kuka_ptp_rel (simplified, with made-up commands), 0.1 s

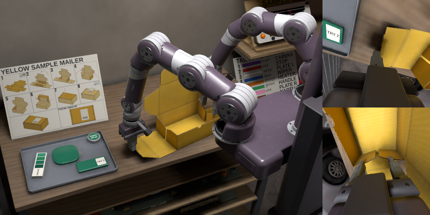R joints -19 37 48 69 0 26 -72, 438 -53 941, -1 -1 -100, 100 2 -1, 69. L joints 22 69 -4 101 0 13 -21, 434 346 903, 0 0 -100, 2 -100 0, 0. Torso joints 868. Base. Camera -667 990 2050, 65 -46 -60, -56 -83 3

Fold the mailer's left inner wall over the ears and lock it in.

R: GRIP(69.5)
L: PTP_REL {A1 -0.97, A2 -1.52, A3 0.09, A4 1.34, A5 0.02, A6 0.09, A7 0.95}
